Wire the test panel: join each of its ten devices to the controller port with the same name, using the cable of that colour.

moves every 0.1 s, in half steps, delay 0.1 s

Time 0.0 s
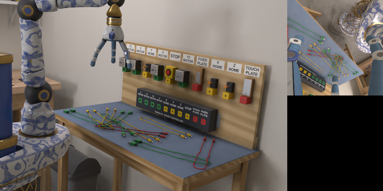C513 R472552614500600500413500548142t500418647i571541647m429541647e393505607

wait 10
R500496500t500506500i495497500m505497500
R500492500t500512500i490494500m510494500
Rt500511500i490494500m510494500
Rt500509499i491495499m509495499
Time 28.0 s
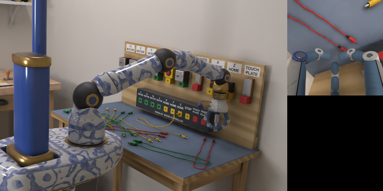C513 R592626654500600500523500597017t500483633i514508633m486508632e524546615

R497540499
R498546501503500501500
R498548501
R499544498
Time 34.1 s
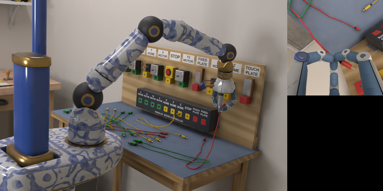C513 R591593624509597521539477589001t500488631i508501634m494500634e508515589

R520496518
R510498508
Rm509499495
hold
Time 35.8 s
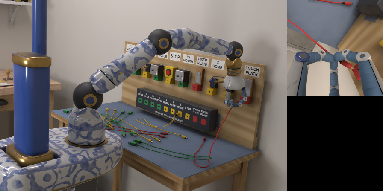C513 R605592636517597517569475569001t500489631i508501635m494500634e517527599

R501498502
R501496506
R504496510
R505498509
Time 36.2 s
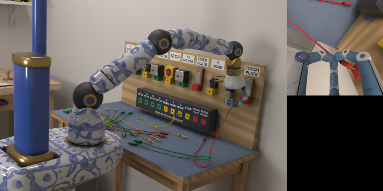C513 R605592636517597518568475569001t500489631i508501635m494500635e517527599

R506500506
R507500503
R506502501
R506502501
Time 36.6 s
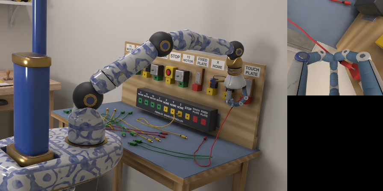C513 R606592638517597517568475569001t500489631i508501635m494500635e519529600

R506500501
R505500504
R502498503500498500500
R501492502500494500500
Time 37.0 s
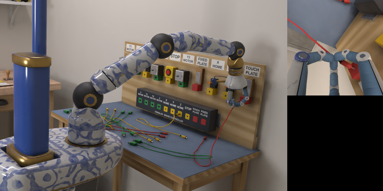C513 R608592638517597518568475569001t500489631i508501635m494500635e520530601

R500486500502492499500
R501486502502492499500
R501486502502492499500
R501486502502490499500
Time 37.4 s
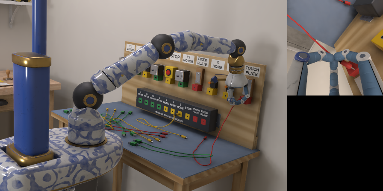C513 R608589639517597519564475572001t500489631i508501635m494500635e520531600

R501488502502492499500
R500494500
hold
hold
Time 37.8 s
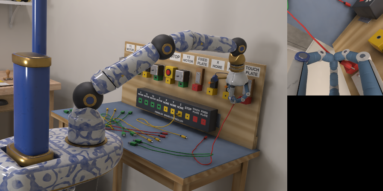C513 R608588639516596521561474575001t500489631i508501635m494500635e521531600

hold
R505500504t500504498i487496491m513496491
R510500508t500508495i482493486m518493486
R512500512t500510493i479492482m520492482
R511502510m521492482
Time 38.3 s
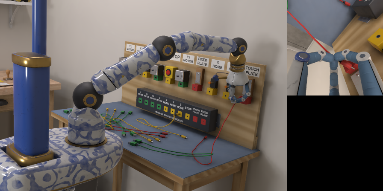C513 R609587640516596521561474575000t500489631i508501635m494500634e522533601

R511504510i479492482
R512504512t500510493i479492482
R511502514t500513490i476491478m523491478
R509496515t500516487i473490474m526491474
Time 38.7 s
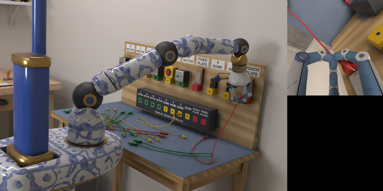C513 R611588641516597520561474575001t500488632i508499634m494498634e525539602

R506496506t500518486i471488470m528489470
R507494500t500515489i474490476m525491476
R507498500t500511492i478492482m521493482
R506502501t500513490i476491478m524491479
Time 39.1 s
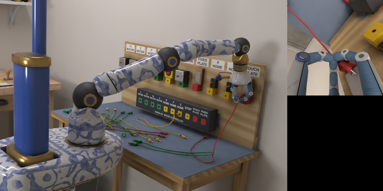C513 R613587643517596521561473575000t500490632i507500635m494498634e527544604

R504504502
R500504504t500512490i477491479m523492480
R494502499t500512491i477491480m522492481
R486498490t500511491i478492481m521493482
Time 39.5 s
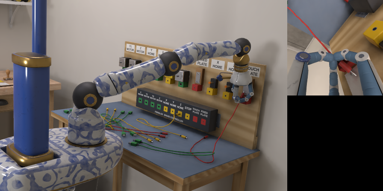C513 R613588643516596521561474575000t500489632i507499635m494498634e529547605

R483498484
R487498487
R493498493
hold
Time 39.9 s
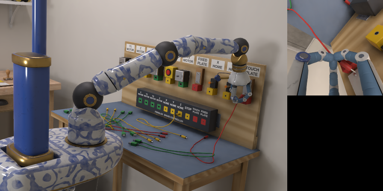C513 R611588641517596521561473575000t500489632i507499635m494498634e524537602

R498500501
hold
hold
hold
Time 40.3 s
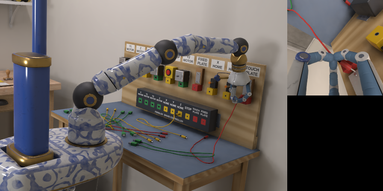C513 R610588641516596521561474575000t500489632i507499635m494498634e524536602

hold
R494500494
R488498488
hold
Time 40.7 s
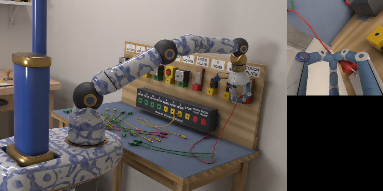C513 R610588641516596521561474575000t500489632i507499635m494498634e523535601

R496500498
hold
hold
R493500493
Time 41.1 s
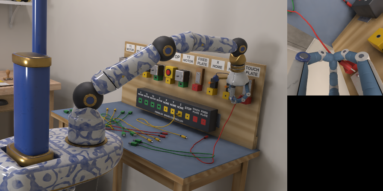C513 R609588639516596521561474575000t500489632i507499635m494498634e522533600

R487502487
R480504482498502501500
R477508479498506501500
R477512479498508501500
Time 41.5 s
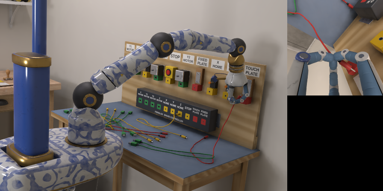C513 R606588637516597520561474575000t500489632i507499635m494498634e519529599

R478512480498508501500
R483510484498508501500
R487508487498506501500
R493504493
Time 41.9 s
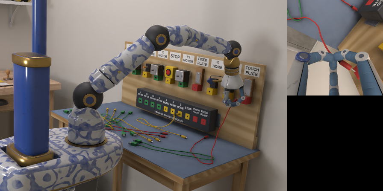C513 R602591633517597518566475571000t500489632i507499635m494498634e514523597

hold
hold
R508502505
R514502510498502501500
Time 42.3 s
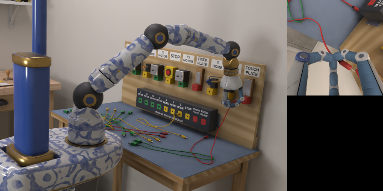C513 R601592632517597518567475570000t500489632i507499635m494498634e513522597

R521504515496502505500
R522502517491502508500
R520504513488502512500
R514504510489502509500t500512490i477491479m523492480
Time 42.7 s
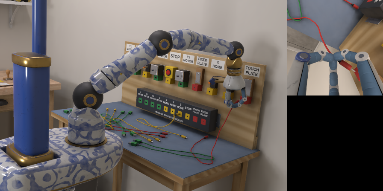C513 R605592635514598514568480570000t500489632i507499635m494498634e519529600

R506502506494502506500t500515488i474490475m525490476
hold
Rt500511491i478492481m521493482
hold
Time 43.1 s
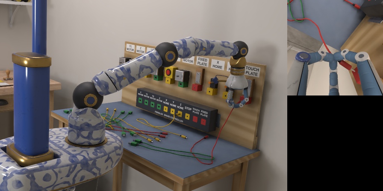C513 R606593636509599509570487570000t500490632i507500635m494498634e524539604

hold
R502498503
R503498505
R504498507
R503496505
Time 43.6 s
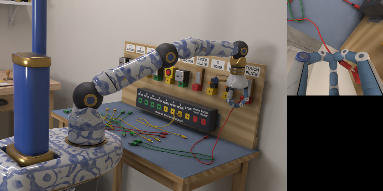C513 R607593637509599509570487570000t500489633i507499635m494498634e525540604

hold
hold
R502502503
R503504505
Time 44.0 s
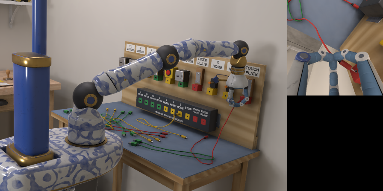C513 R607592637509599509570487570000t500489633i507499635m494498634e526541605

R505504504
R506502501
R506500501
R505500504
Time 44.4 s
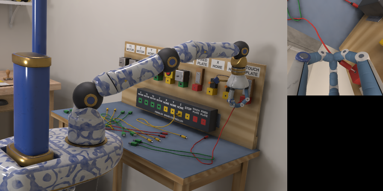C513 R608593638509599509570487570000t500489633i507499635m494498634e527545606

R502492503502496496500
R498486501507492493500
R496482500509492492500t500513490i477491479m523492480
R497482502509492492500t500515488i474490475m525490476
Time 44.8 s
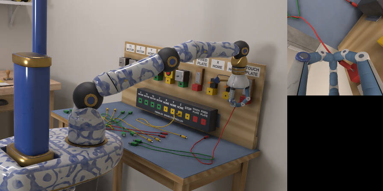C513 R609592639510599511568485571000t500489633i507499635m494498634e526542605

R499482503509490492500
R499482503509490492500
R499488503506494494500t500517486i472489471m528489472
Rt500519483i470487466m530488467
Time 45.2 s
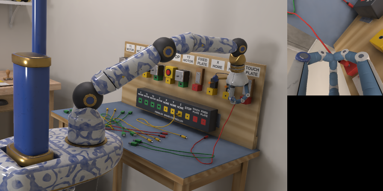C513 R608588639516597519562475575000t500489633i507499635m494498634e522533601

Rt500521481i468486462m532487463
Rt500523478i466485457m533486458
R502498503
R506500506
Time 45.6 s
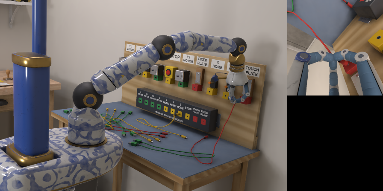C513 R608588639516597520561474575000t500490633i507499635m495498634e521532601

R508500509
R509502511
R509502511
R513504513
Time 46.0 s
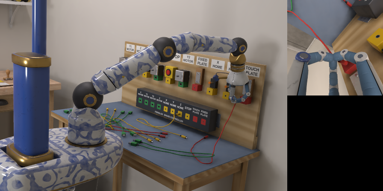C513 R609588640516597520561474575000t500489633i506498635m494498634e522534601

R517508516
R516506518t500524477
R512502519
R512498519502500499500
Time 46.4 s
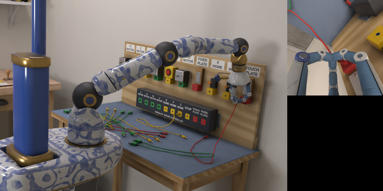C513 R610588641516597520561474575001t500488633i507497634m494496634e525539603

R515498517
R515500517
R515504517
R513506518
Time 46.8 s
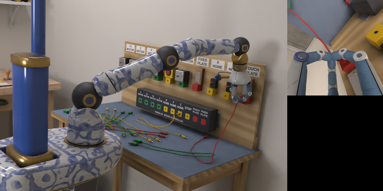C513 R611587641516597520561474575005t500486633i507494634m494494634e527543604

R512508519
R507506515
R500504507
R495504503
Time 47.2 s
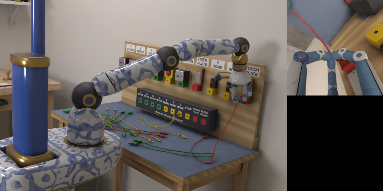C513 R611587641516597520561474575005t500486633i507494634m494494634e526542604

R491504501
R494502501
R497500502i466489458
Rt500526476
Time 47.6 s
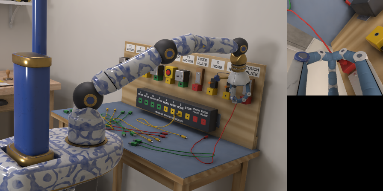C513 R610588641517596520561473575003t500488634i507496634m494495634e523536602

hold
hold
R493500497
R488500491
R488498491
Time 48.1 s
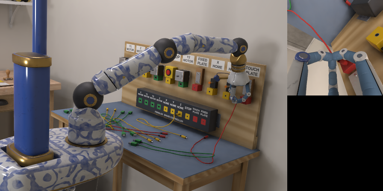C513 R610588641517596521560473575001t500489634i507496634m494496634e523535602

hold
Rt500525475
hold
R493498497
R502498503
R510498513
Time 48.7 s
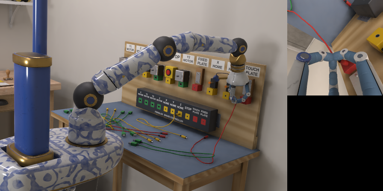C513 R609588640517596521560473575000t500490634i507498635m494497635e522533601

R514498515
R515500517
R512502516
hold
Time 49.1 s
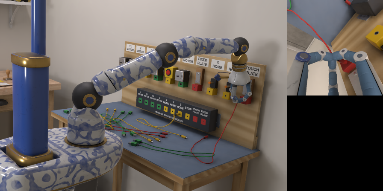C513 R611587641516597520561474575002t500488634i507496634m494496634e525540603

R502502508
R494504501
R493504500
hold
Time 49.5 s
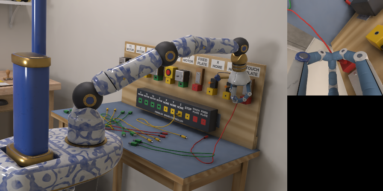C513 R610587641517596520561474575002t500488634i507496634m494496634e524537602

hold
Rt500526476i466487458m533488458
R498500504t500520483i473491470m526491470
Rt500506493i490501489m508501489
Rt500496498i506509497m493510497
